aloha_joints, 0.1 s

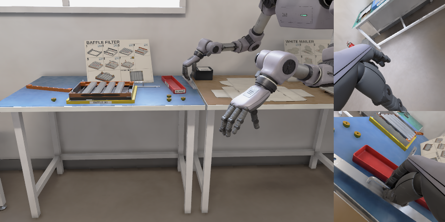R joints -17 40 113 29 -54 22, 420 -425 841, 1 7 -100, 100 -6 1, 0, tips 16 43 123, 21 54 126, 5 51 124, -11 51 121, -30 55 110. L joints 22 22 84 23 -70 -2, 593 424 885, 0 0 -100, -100 0 0, 96, tips 15 12 123, 26 -105 124, 5 -106 125, -16 -106 122, -40 -102 103. Torso joints 480. Base. Camera 1049 1103 1225, -28 -90 -34, -95 30 1
[0.387, 0.391, 1.471, 0.403, -1.220, -0.040, 1.00, 0.015, 0.012, 0.123, 0.026, -0.105, 0.124, 0.005, -0.106, 0.125, -0.016, -0.106, 0.122, -0.040, -0.102, 0.103, -0.291, 0.702, 1.965, 0.499, -0.948, 0.390, 0.00, 0.016, 0.043, 0.123, 0.021, 0.054, 0.126, 0.005, 0.051, 0.124, -0.011, 0.051, 0.121, -0.030, 0.055, 0.110, 0.480, 0.000, 0.000, 0.000]

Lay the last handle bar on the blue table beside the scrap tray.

[0.388, 0.389, 1.471, 0.401, -1.220, -0.040, 1.00, 0.015, 0.012, 0.123, 0.026, -0.105, 0.124, 0.005, -0.106, 0.125, -0.016, -0.106, 0.122, -0.040, -0.102, 0.103, -0.298, 0.626, 1.932, 0.378, -0.944, 0.469, 0.00, 0.017, 0.055, 0.119, 0.021, 0.047, 0.123, 0.005, 0.049, 0.123, -0.011, 0.049, 0.121, -0.030, 0.054, 0.110, 0.480, 0.000, 0.000, 0.000]
